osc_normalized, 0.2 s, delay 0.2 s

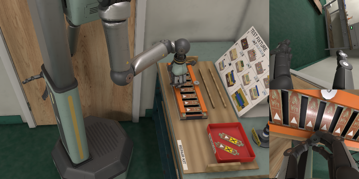R 402 -275 850, -1 -1 -100, -17 -99 1, 19, tips 0 -15 143, 23 12 145, 0 21 147, -23 -1 140. L -218 254 655, -87 -17 -47, -50 39 77, 126, tips 0 76 145, 23 -74 147, 0 -74 147, -23 -74 147. Base. Camera -353 -1021 1845, 39 58 -71, 85 -53 3

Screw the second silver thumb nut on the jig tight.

[0.002, 0.003, 0.001, -0.003, -0.001, -0.218, 0.94, 0.000, 0.000, 0.000, 0.000, 0.005, 0.007, 0.000, -0.008, -0.008, 0.000, 0.000, 0.000, 0.000, 0.000, 0.000, 0.000, 0.000, 0.000, -1.00, 0.000, 0.000, 0.000, 0.000, 0.000, 0.000, 0.000, 0.000, 0.000, 0.000, 0.000, 0.000, 0.000, 0.000, 0.000]
